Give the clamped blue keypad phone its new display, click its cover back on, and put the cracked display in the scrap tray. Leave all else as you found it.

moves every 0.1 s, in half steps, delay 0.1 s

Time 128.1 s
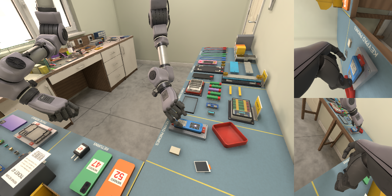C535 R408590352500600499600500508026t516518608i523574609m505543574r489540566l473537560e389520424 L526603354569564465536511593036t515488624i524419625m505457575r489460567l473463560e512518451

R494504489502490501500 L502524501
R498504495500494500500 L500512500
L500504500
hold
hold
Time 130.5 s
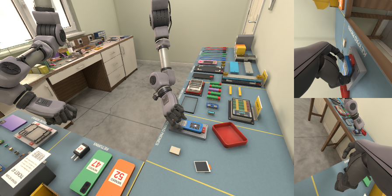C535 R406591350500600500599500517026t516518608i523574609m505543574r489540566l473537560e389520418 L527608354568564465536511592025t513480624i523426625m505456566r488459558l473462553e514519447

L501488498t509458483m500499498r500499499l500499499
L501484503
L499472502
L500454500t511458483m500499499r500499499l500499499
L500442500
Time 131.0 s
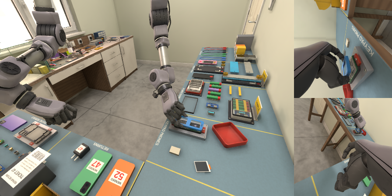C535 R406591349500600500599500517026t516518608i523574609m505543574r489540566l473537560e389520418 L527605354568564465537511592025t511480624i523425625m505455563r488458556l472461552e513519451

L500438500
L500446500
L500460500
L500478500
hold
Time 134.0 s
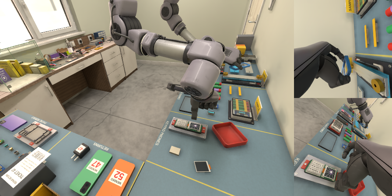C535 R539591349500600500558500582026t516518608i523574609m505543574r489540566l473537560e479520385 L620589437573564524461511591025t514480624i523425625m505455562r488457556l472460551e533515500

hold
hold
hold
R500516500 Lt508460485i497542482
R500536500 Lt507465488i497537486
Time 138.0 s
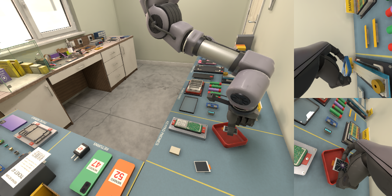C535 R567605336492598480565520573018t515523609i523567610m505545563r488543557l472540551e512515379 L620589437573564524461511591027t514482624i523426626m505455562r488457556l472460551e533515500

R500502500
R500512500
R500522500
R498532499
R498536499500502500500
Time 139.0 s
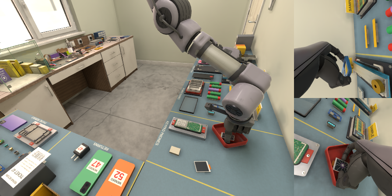C535 R566614336492598480566520573018t515523609i523567610m505545563r488543557l472540551e518511373 L620589437573564524461511591027t514482624i523426626m505455562r488457556l472460551e533515500

Rt501507498i499492497r500500499
Rt501502499i500497499
Rt500499500i500501500r500500501
Rr500500501
Rt500498500i500502500
Rt500497500i500505500m500499504r500499503l500499503
Rt500496500i500506500m500500506r500499505l501498505
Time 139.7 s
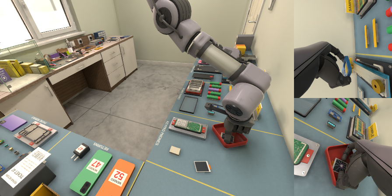C535 R566614336492598480566520573020t515521609i523569610m505545563r488543557l472540551e518511373 L620589437573564524461511591027t514482624i523426626m505455562r488457556l472460551e533515500

Rt500498500m500500506r500499505l501498506 Lt505477495
Rm500500506r500499505
Ri500500499m500499505r500499504l500499503
R500498500r500499503
R500482500500502500500l500500502
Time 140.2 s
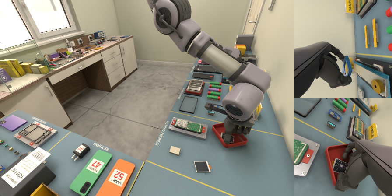C535 R566614336492598480566520573025t515519609i523574610m505544573r489541565l473538558e518511373 L620589437573564524461511591027t516483624i523426626m505455562r488457556l472460551e533515500

R500466500500508500500m500500501l500500501
R496456498503532499500
R492454492505556498500
R484464487503570497500
R479476483504576495500
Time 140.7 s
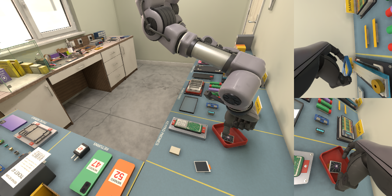C535 R565604335488598485584518550025t515519609i523574609m505543574r489540566l473538559e508516381 L620589437573564524461511591027t516483624i523426626m505455562r488457556l472460551e533515500

R472484478505576493500
R463488470502576494500
R454492466500576494500
R446496463500578494500
R440498458500578494500
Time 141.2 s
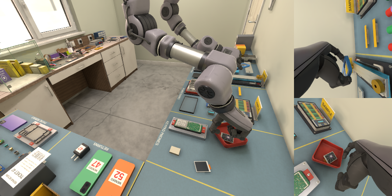C535 R557600329486599497599513489025t515519609i523574609m505543574r489540566l473538559e492520389 L620589437573564524461511591027t516483624i523426626m505455562r488457556l472460551e533515500

R437498454499578493500 Lt502477495
R438500457496576494500
R439504460496576494500
R446508463495576496500
R453508468495576496500
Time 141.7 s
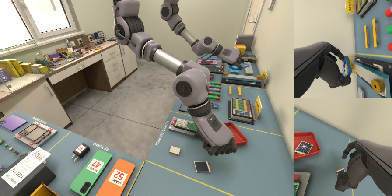C535 R539600316494600504561507421025t515519609i523574609m505543574r489540566l473538559e480521392 L620589437573564524461511591027t514482624i523426626m505455562r488457556l472460551e533515500

R462510476495578496500
R469514481494578498500
R480514485494572500500
R489512491494560500500
R493514495496542500500
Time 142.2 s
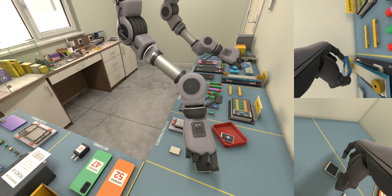C535 R531603310500600501496501400025t515519609i523574609m505543574r489540566l473538559e483521392 L620589437573564524461511591027t514482624i523426626m505455562r488457556l472460551e533515500

R496514498497524501500
R498510499
R500504500500504500500
R500502500
Lt505477495
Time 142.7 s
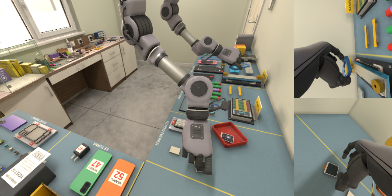C535 R530605310500600500480500402025t515519609i523574609m505543574r489540566l473538559e488521391 L620589437573564524461511591027t514482624i523426626m505455562r488457556l472460551e533515500

hold
hold
R504512500i500501500
R508528501
R511540500
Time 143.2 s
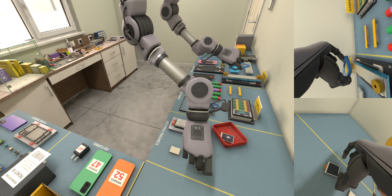C535 R530607310500600500480500402025t515519609i523574609m505543574r489540566l473538559e489521390 L620589437573564524461511591027t515482624i523426626m505455562r488457556l472460551e533515500

R508546501501500503500
R504538500
R502526501
R498512499
R498504499
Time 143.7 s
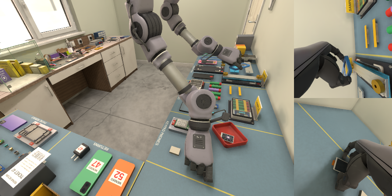C535 R532617310499600500480500402025t515519609i523574609m505543574r489540566l473538559e496519384 L620589437573564524461511591027t515482624i523426626m505455562r488457556l472460551e533515500

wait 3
Rt500502500i500498500
Rt500506500i499495500
hold
Ri499495500
Ri499495500
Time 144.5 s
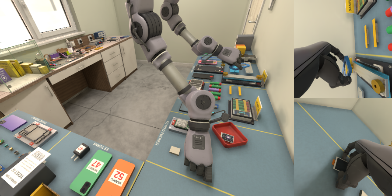C535 R532617310499600500480500402019t515523609i523570609m505543574r489540566l473538559e496519384 L620589437573564524461511591027t515482624i523426626m505455562r488457556l472460551e533515500

Rt501499499i500498499
Rt501501498i500497498m500500497r500500498l500500498
R499496502r500500497
R501488503t500504499i500497499m500500497l500500497
R502476501t500505499i500495499m500500497r500500497
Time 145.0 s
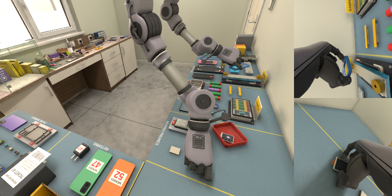C535 R532616310499600500480500402018t516523608i523568609m505544571r489540563l473538558e496519384 L620589437573564524461511591027t515482624i523426626m505455562r488457556l472460551e533515500

R499464502501494498500m500500497l500500498
R500460506501468498500t501506498i500494498m500500497r500500497l500500498
R500464511500442500500t501507498i500493497m500500497r500501498l500500498
R502472516500430500500t501508498i500492497m500500497r500501498l500501498 Lt502477495
R504478521501428498500t501509498m500500497r500501498l500501498
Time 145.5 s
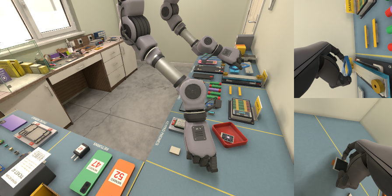C535 R532607312500600501510501400017t515523608i523568609m505544567r488541560l473538554e486521391 L620589437573564524461511591027t515482624i523426626m505455562r488457556l472460551e533515500

R505484530501426498500
R506488537500424500500i499491497m500501498r500501498l500501498
R507490542500424500500
R507490546501424498500
R508492549503422499500
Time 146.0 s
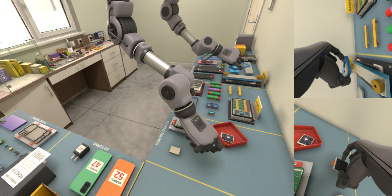C535 R534603321500600500571500430018t515523609i523568610m505545564r488542557l472539552e473520396 L620589437573564524461511591027t513482624i523426626m505455562r488457556l472460551e533515500

R509494551502424501500m500500499r500501499l500501499 Lt505477495
R511496552502426501500
R508498555504424500500
R507498551504424500500
R508498549504424502500
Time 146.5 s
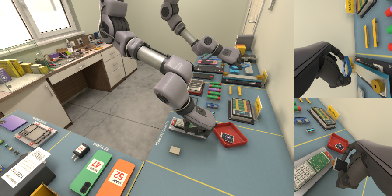C535 R536602334500600501599501486018t515523609i523568610m505545563r488543556l472540551e467519392 L620589437573564524461511591027t514482624i523426626m505455562r488457556l472460551e533515500

R510500545504424502500
R507502542504422502500
R504504532504426502500
R504506528504428502500
R503506519503438503500
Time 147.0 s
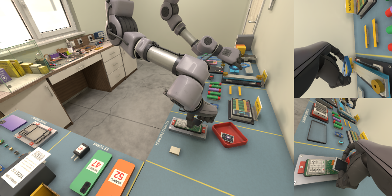C535 R538602346499600501580500560018t515523609i523568610m505545563r488543556l472540551e475520386 L620589437573564524461511591027t515482624i523426626m505455562r488457556l472460551e533515500

R502510512501450503500
R501516507501470503500
R498518504501488503500
R497512501
R500506500
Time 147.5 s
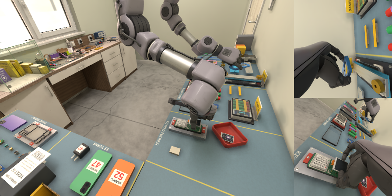C535 R539605349497600501558500582018t515523609i523568610m505545563r488543556l472540551e486520383 L620589437573564524461511591027t515482624i523426626m505455562r488457556l472460551e533515500

hold
hold
hold
R500512500
R500524500499502497500
R500524500
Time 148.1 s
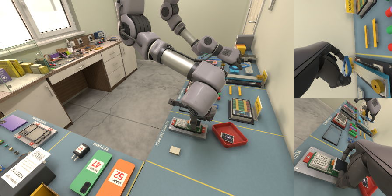C535 R539607349497600501558501582018t515523609i523568610m505545563r488543556l472540551e487520382 L620589437573564524461511591027t515482624i523426626m505455562r488457556l472460551e533515500

R498518499
R500512500
hold
hold
Rt501507498i500493497
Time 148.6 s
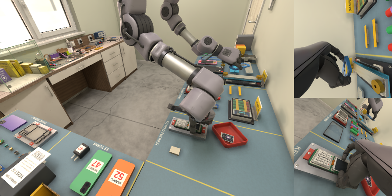C535 R539611349498600501558500581018t515523609i523568610m505545563r488543556l472540551e489519381 L620589437573564524461511591027t515482624i523426626m505455562r488457556l472460551e533515500

Rt500502499i500498499
Rt500499500i500501500
hold
R500502500t500499500i500501500
Rt500498500i500502500
Rt500496500i500504500
Rt500495500i500506500m500499503r500499503l500499502
Rt500497500m500499507r500499505l500499504
Ri500502500m500499509r500499505l500499504
R500498500r500499505l500499505
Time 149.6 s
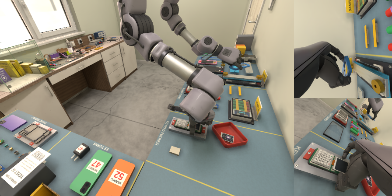C535 R539611349498600501558500581026t515518609i523573610m505544564r488542558l472540552e489519381 L620589437573564524461511591027t515482624i523426626m505455562r488457556l472460551e533515500

R500486500t501501500m500500504r500499504l500499504
R500472500m500500502r500498504l500499504
R497452501498498499500m500500502
R500438500499498497500
R499438502r500500501
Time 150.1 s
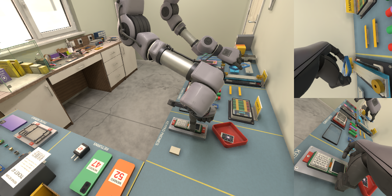C535 R539605349499600500558501581025t516518609i523574610m505543573r489540565l473538559e485520383 L620589437573564524461511591027t515482624i523426626m505455562r488457556l472460551e533515500

R500444500 Lt505477495
R500460500
R500474500501500498500
R500486500
hold
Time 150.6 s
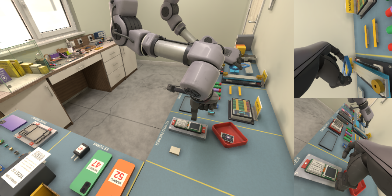C535 R539592349500600500558500582025t516519609i523574610m505543574r489540566l473538559e479520386 L620589437573564524461511591027t516483624i523426626m505455562r488457556l472460551e533515500

hold
hold
B500498497
B498495489
B496489478
B495483467
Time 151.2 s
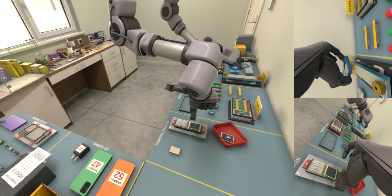C535 R537591348500600500559500581025t516519609i523574610m505543574r489540566l473538559e477520385 L620588435573564523462511592027t516483624i523426626m505455562r488457556l472460551e533515499

B493478457
B491474447
B490470439
B489467432
B487465427
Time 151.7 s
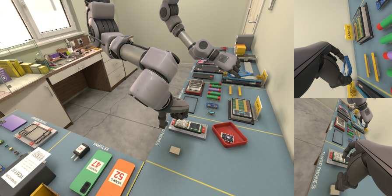C535 R508591340500600500572500569025t516519609i523574610m505543574r489540566l473538559e455520387 L604589411576564510479511597027t516483624i523426626m505455562r488457556l472460551e530515489

B486464425
Lt502477495 B486462422
B486462422
B487463425
B488465428
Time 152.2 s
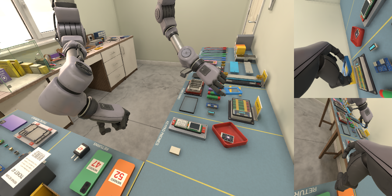C535 R458591337500600500589500546025t516519609i523574610m505543574r489540566l473538559e421520397 L571589377576564488507511599027t515482624i523426626m505455562r488457556l472460551e522515473

B489467433
B489471440
B491475449
B493479458
B495484468
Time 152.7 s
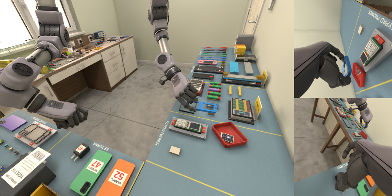C535 R417591346500600500597500523025t516519609i523574610m505543574r489540566l473538559e396520413 L536589358571564470531511595027t514482624i523426626m505455562r488457556l472460551e512515462

B497490479
B499496490
hold
hold
hold
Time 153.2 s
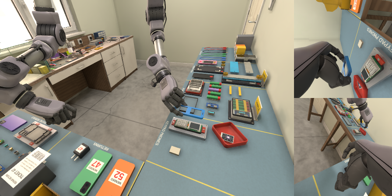C535 R406591350500600500599500516025t516519609i523574610m505543574r489540566l473538559e389520419 L526589354568564465538511592027t514482624i523426626m505455562r488457556l472460551e509515460

hold
hold
L502518501t505477495
L502538501
L502552501497498501500
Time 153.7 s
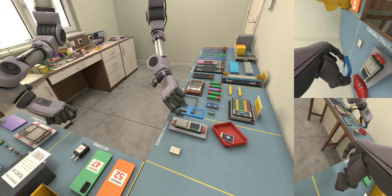C535 R406591350500600500599500516025t516519609i523574610m505543574r489540566l473538559e389520418 L526590354568564465538511592027t514482624i523426626m505455562r488457556l472460551e510516459

L502564501
L500560500497498501500
L500550500
L499536502
L500522500
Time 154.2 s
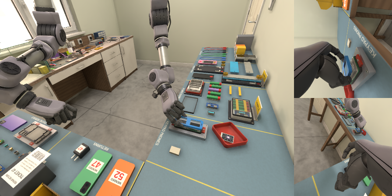C535 R406591350500600500599500516025t516519609i523574610m505543574r489540566l473538559e389520419 L526605354569563464536513592027t515482624i523426626m505455562r488457556l472460551e513519449

L500512500
L500504500500500500500
hold
hold
Lt502488499i499512498
Lt501500500i500501500
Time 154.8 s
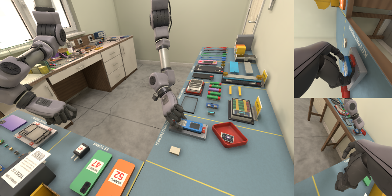C535 R406591350500600500599500516025t516519609i523574610m505543574r489540566l473538559e389520418 L526608354569563464536513592027t514482624i523426626m505455562r488457556l472460551e514519446

Lt500501500i500499500
hold
Lt501500500i500499500
Li500499500
Lt501504500i501495500m500500501r500500501
Lt501508500i501492500m500501505r500502505l500501504
Lm500501506r500501505
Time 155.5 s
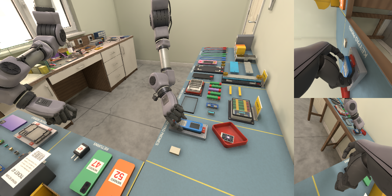C535 R406591350500600500599500516025t516519609i523574610m505543574r489540566l473538559e389520418 L526608354569564464536513592032t515486625i523423626m505455563r488457556l472460551e514520446

Lt500503500i500497500m500500506r500501505l500501504
Lm500500506r500501505l500501505
Lt500499500m500501505r500501505
L500492500t500499500m500501504r500501504l500501503
L500478500503500499500
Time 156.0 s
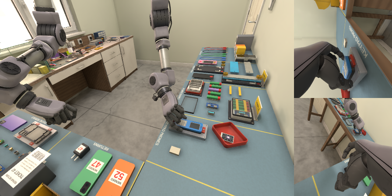C535 R406591350500600500599500516025t516519609i523574610m505543574r489540566l473538559e389520418 L526608354569564464536513592040t515492625i524417626m505456572r489459564l473462558e514520446

L513470510508500497500l500500501
L537472526516500492500l500500501
L543484531521502491500
L531502524516502493500
L517512511509500495500
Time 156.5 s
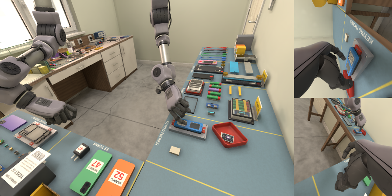C535 R406591350500600500599500516025t516519609i523574610m505543574r489540566l473538559e389520418 L533602358571564471537501593040t515491625i524417626m505456574r489460566l473462560e515517455

L506514502
L503512499
L502512501
L501516503i500498500
L503516503i500497500
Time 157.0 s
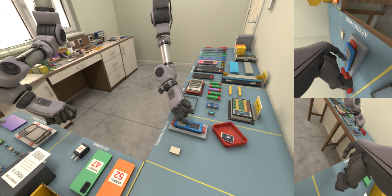C535 R406591350500600500599500516025t516519609i523574610m505543574r489540566l473538559e389520418 L535604359572563472537498593039t515491625i524419626m505456574r489460566l473462560e516518454

L503516503
Li501494500
L504516506
Li501493501
Li501493501
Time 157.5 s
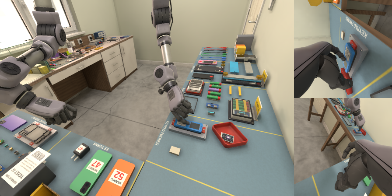C535 R406591350500600500599500516025t516519609i523574610m505543574r489540566l473538559e389520418 L535605359572563472537499593038t515491625i524420625m505456574r489460566l473462560e516518453

Li501493501
hold
L499510508
L497500507
L492480508
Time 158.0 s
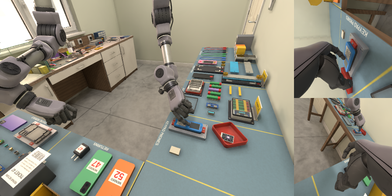C535 R406591350500600500599500516025t516519609i523574610m505543574r489540566l473538559e389520418 L535605359572563472537499593041t515491625i524413626m505456574r489460566l473462560e516518453

L486454507504500500500i500499500
L481438509i500503500
L470432516i500504500
L466440519i500504500
L470448516
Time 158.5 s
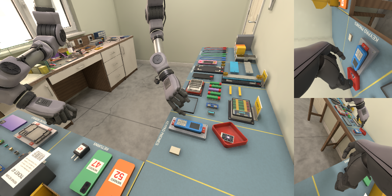C535 R406591350500600500599500516025t516519609i523574610m505543574r489540566l473538559e389520418 L529591363572564473537497593040t515491625i524415626m505456574r489460566l473462560e508514463

L476462510
L482474506
L491486505
L497494503
hold
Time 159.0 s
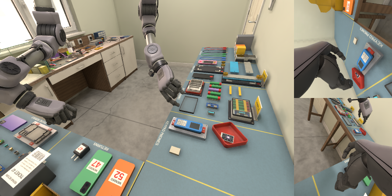C535 R406591350500600500599500516025t516519609i523574610m505543574r489540566l473538559e389520418 L525583365572564474537497593040t515491625i524416626m505456574r489460566l473462560e499510469

hold
hold
hold
hold
hold
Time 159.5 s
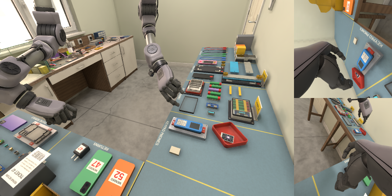C535 R406591350500600500599500516025t516519609i523574610m505543574r489540566l473538559e389520418 L525583365572564473537497593040t515491625i524416626m505456574r489460566l473462560e499510469

hold
hold
hold
hold
hold
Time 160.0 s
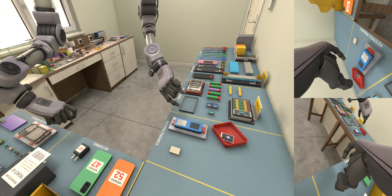C535 R406591350500600500599500516025t516519609i523574610m505543574r489540566l473538559e389520419 L525583365572564473537497593040t515491625i524416626m505456574r489460566l473462560e499510469

done
